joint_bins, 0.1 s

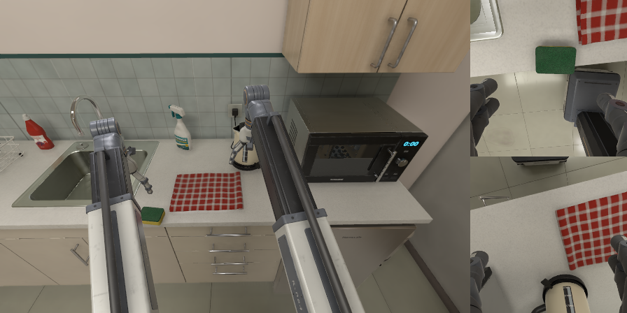R joints -21 111 230 0 -111 -69, 619 48 274, 0 0 -100, 0 100 0, 126, tips 0 -75 146, 12 74 147, -12 74 147. L joints 34 106 126 0 -107 57, 486 462 200, 0 0 -100, 2 -100 0, 108, tips 0 63 148, 12 -63 148, -12 -63 148. Torso joints 691. Camera 46 15 763, 76 13 -63, 16 -99 0

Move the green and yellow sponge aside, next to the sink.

128 128 128 128 128 128 255 128 128 128 128 128 128 128 128 128 127 120 125 128 136 129 217 128 134 126 128 123 127 128 123 127 128
